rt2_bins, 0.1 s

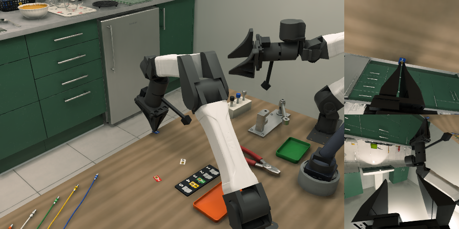R 359 -145 216, 85 52 -9, -51 79 -33, 75. L 518 63 14, 37 -4 -93, 9 100 -1, 5. Camera -110 805 630, 52 -69 -50, -80 -60 0

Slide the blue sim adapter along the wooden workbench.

0 128 128 128 128 128 128 0 128 128 128 128 128 128 239
